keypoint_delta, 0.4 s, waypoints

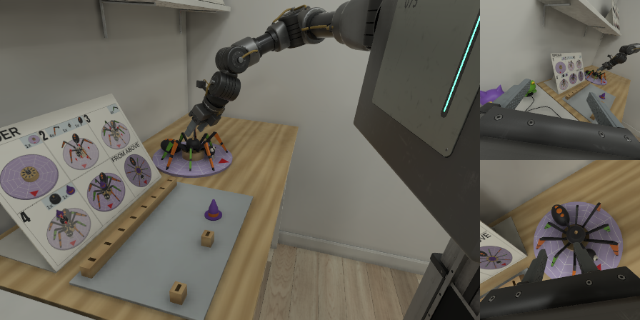R -136 346 919, -49 81 34, 57 0 82, 52. L -223 180 87, -44 15 88, 90 4 44, 110. Base. Camera 485, 2 44 90, 100 -5 0

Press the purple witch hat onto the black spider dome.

R558502400508496411429496436 L500500500 B500500500
